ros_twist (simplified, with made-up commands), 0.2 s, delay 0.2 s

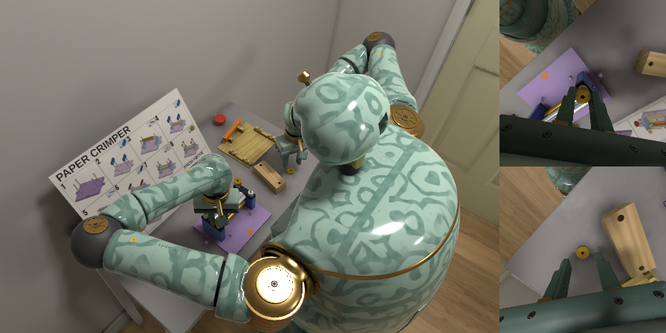R 335 -250 55, 0 0 -100, 51 86 0, 38. L 352 81 109, 0 0 -100, 78 62 0, 21. Base. Camera -37 448 996, 39 -50 -78, -78 -62 1

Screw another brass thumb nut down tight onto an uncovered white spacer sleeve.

right_twist: {linear: {x: 0.000, y: 0.000, z: 0.000}, angular: {x: 0.00, y: 0.00, z: 0.00}}
right_gripper: {position: 0.038}
left_twist: {linear: {x: 0.000, y: 0.000, z: 0.005}, angular: {x: 0.00, y: 0.01, z: -2.02}}
left_gripper: {position: 0.009}
cmd_vel: {linear: {x: 0.000, y: 0.000}, angular: {z: 0.00}}
